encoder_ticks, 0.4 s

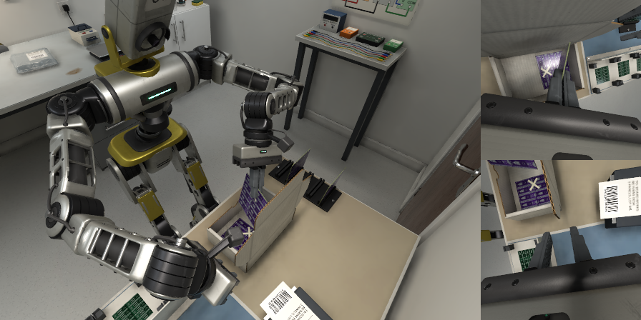R joints 78 25 -46 54 -96 104 -68, 578 -175 156, -3 47 -88, 100 6 0, 30. L joints 81 25 -65 101 -109 84 54, 500 3 185, 38 -37 -85, -35 -91 24, 1. Torso joints 382. Base. Camera 748 -314 707, -48 50 -72, 70 71 3
2930,2338,1525,2665,956,3226,1279,30,2972,2331,1312,3197,803,3003,2659,1,382,0,0,2048

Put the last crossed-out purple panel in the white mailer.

2930,2338,1525,2664,957,3226,1279,30,2964,2262,1300,3166,734,3020,2891,0,382,0,0,2048
